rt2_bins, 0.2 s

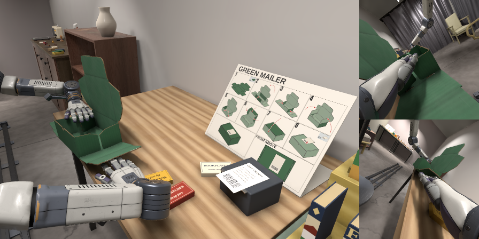R 410 -380 796, 4 47 -88, 7 88 47, 28, tips 56 104 75, 26 141 100, 4 152 102, -18 145 97, -39 121 88. L 443 57 809, -18 -52 -84, 10 84 -54, 28, tips 51 -105 74, 27 -144 97, 4 -153 101, -17 -145 97, -40 -124 84. Base. Camera 209 -900 1293, 56 70 -44, 78 -63 0

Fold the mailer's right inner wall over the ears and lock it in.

0 128 128 128 128 128 128 180 128 128 128 128 128 128 128 128 128 128 128 128 128 128 128 128 125 128 128 128 128 177 128 128 128 128 128 128 128 128 128 128 128 128 128 128 129 128 128 128
